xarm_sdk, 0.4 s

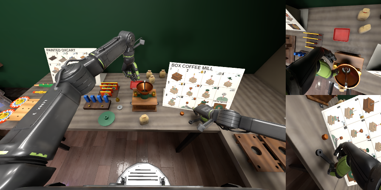R 409 -351 29, 10 -30 -95, 94 33 0, 16, tips 18 25 107, 17 68 108, 6 44 74, -10 40 66, -21 39 60. L 594 41 192, -45 -43 -79, -55 -56 62, 28, tips 15 -25 124, 24 -69 126, 6 -68 125, -10 -40 66, -21 -39 60. Base. Head 0 47. Camera 103 -3 559, 69 0 -73, 0 -100 0
right.set_servo_cartesian([409.1, -350.8, 28.8, -179.9, 18.7, 109.3])
right.set_gripper_position(139)
right.move_thumb(17.5, 25.2, 106.6)
right.move_index(17.1, 68.2, 107.9)
right.move_middle(6.5, 43.6, 74.3)
right.move_ring(-10.1, 40.2, 66.2)
right.move_little(-21.4, 39.0, 59.7)
left.set_servo_cartesian([593.6, 41.2, 191.9, 141.9, 0.7, -45.3])
left.set_gripper_position(248)
left.move_thumb(15.3, -25.5, 124.4)
left.move_index(24.0, -68.7, 125.8)
left.move_middle(6.5, -68.2, 125.5)
left.move_ring(-9.7, -40.2, 65.8)
left.move_little(-21.3, -38.7, 59.7)
base.move(0.0, 0.0, 0.0)
head.move(0.2, 46.6)

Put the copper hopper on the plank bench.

right.set_servo_cartesian([408.9, -349.8, 29.4, -179.9, 18.7, 109.3])
right.set_gripper_position(141)
right.move_thumb(17.4, 25.8, 107.0)
right.move_index(17.1, 68.3, 108.0)
right.move_middle(6.5, 43.7, 74.4)
right.move_ring(-10.1, 40.2, 66.3)
right.move_little(-21.1, 39.1, 59.7)
left.set_servo_cartesian([590.1, 35.2, 180.7, 142.2, 0.5, -45.1])
left.set_gripper_position(249)
left.move_thumb(15.4, -25.1, 124.5)
left.move_middle(6.4, -68.4, 125.5)
left.move_little(-21.1, -38.8, 59.8)
base.move(-0.1, 0.1, 0.0)
